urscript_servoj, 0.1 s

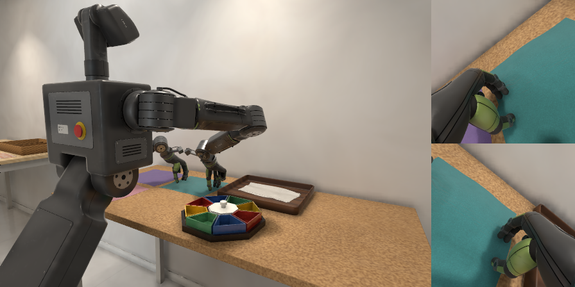R joints 85 28 -115 98 -143 57 -84, 533 -79 16, 2 5 -100, 100 1 3, 36, tips 15 21 124, 24 72 125, 6 72 126, -10 40 66, -22 39 60. L joints 39 29 -50 99 21 -75 50, 540 122 15, 2 -6 -100, -100 1 -2, 36, tips 15 -22 124, 24 -73 125, 6 -72 125, -10 -40 66, -21 -39 59. Torso joints 414. Base. Camera -447 -692 386, 84 52 -14, 52 -85 1
servoj([1.4839, 0.4843, -1.9994, 1.7129, -2.4944, 0.9987, -1.4675]) # right
rq_move(159) # right
set_thumb([0.015, 0.021, 0.124]) # right
set_index([0.024, 0.072, 0.125]) # right
set_middle([0.006, 0.072, 0.126]) # right
set_ring([-0.010, 0.040, 0.066]) # right
set_little([-0.022, 0.039, 0.060]) # right
servoj([0.6764, 0.4999, -0.8739, 1.7253, 0.3602, -1.3036, 0.8791]) # left
rq_move(160) # left
set_thumb([0.015, -0.022, 0.124]) # left
set_index([0.024, -0.073, 0.125]) # left
set_middle([0.006, -0.072, 0.125]) # left
set_ring([-0.010, -0.040, 0.066]) # left
set_little([-0.021, -0.039, 0.059]) # left
set_torso([0.414])
set_base([0.000, 0.000, 0.0000])

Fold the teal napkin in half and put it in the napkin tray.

servoj([1.4776, 0.4814, -2.0010, 1.7052, -2.4985, 0.9941, -1.4667]) # right
rq_move(158) # right
set_thumb([0.015, 0.022, 0.125]) # right
set_middle([0.006, 0.072, 0.125]) # right
set_ring([-0.010, 0.041, 0.066]) # right
set_little([-0.021, 0.039, 0.059]) # right
servoj([0.6735, 0.4976, -0.8757, 1.7164, 0.3579, -1.2963, 0.8780]) # left
rq_move(159) # left
set_little([-0.021, -0.039, 0.060]) # left
set_base([0.000, 0.000, 0.0002])
